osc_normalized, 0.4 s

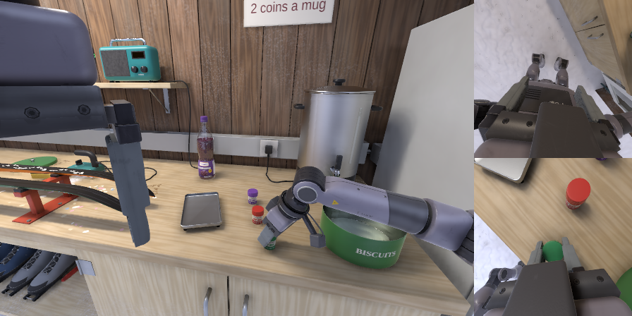R 455 -369 33, 43 8 -90, 17 -99 -1, 36. L 279 -7 324, 0 0 -100, 0 -100 0, 94. Camera 136 -52 418, 78 -52 -34, -56 -83 0

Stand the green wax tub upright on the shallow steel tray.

[0.251, 0.089, 0.218, 0.001, 0.002, -0.097, 0.33, 0.000, 0.000, 0.000, 0.000, 0.000, 0.000, -1.00]
